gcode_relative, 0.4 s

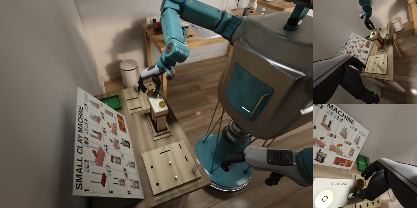R 514 -171 205, 1 0 -100, 79 -61 0, 38, tips 15 20 124, 24 73 126, 7 73 125. L 400 281 253, 1 0 -100, -69 72 0, 84, tips 15 3 124, 21 -96 125, 4 -96 125. Base. Camera 658 339 667, -22 -65 -72, -94 35 -3

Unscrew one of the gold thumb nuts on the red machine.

T1 G91 G1 X-0.1 Y-0.4 Z-8.1 A-0.2 B-0.2 C-50.6 S26.6
T1 M100 (thumb) -0.1 5.5 -0.2
T1 M100 (index) 0.0 -7.8 0.1
T1 M100 (middle) 0.0 -6.8 0.1
T2 G91 G1 X0.0 Y0.0 Z0.0 A0.0 B0.0 C0.0 S84.7
